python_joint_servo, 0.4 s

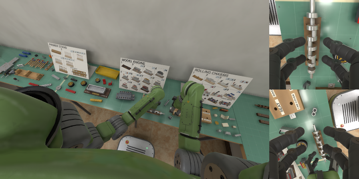R joints -2 -46 89 66 127 139 -36, 401 -190 191, 0 0 -100, -96 27 0, 32, tips 18 -24 146, 18 24 147, -18 23 147, -18 -23 147. L joints -35 -2 32 71 44 -125 -101, 417 -41 68, 0 0 -100, 100 -1 0, 29, tips 18 23 147, 18 -23 147, -18 -23 147, -18 23 147. Torso joints 811. Base. Camera 98 17 843, 50 13 -85, 26 -97 0
right.servo_j([-0.027, -0.811, 1.547, 1.156, 2.215, 2.418, -0.626])
right.gripper.move(0.032)
right.move_thumb(0.018, -0.024, 0.146)
right.move_index(0.018, 0.024, 0.147)
right.move_middle(-0.018, 0.023, 0.147)
right.move_ring(-0.018, -0.023, 0.147)
left.servo_j([-0.619, -0.042, 0.552, 1.242, 0.768, -2.189, -1.758])
left.gripper.move(0.029)
left.move_thumb(0.018, 0.023, 0.147)
left.move_index(0.018, -0.023, 0.147)
left.move_middle(-0.018, -0.023, 0.147)
left.move_ring(-0.018, 0.023, 0.147)
torso.move(0.811)
base.move(0.000, 0.000, 0.000)

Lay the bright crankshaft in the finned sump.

right.move_thumb(0.018, -0.024, 0.147)
right.move_middle(-0.018, 0.024, 0.147)
right.move_ring(-0.018, -0.024, 0.147)
left.servo_j([-0.660, 0.013, 0.467, 1.181, 0.686, -2.048, -1.799])
left.gripper.move(0.030)
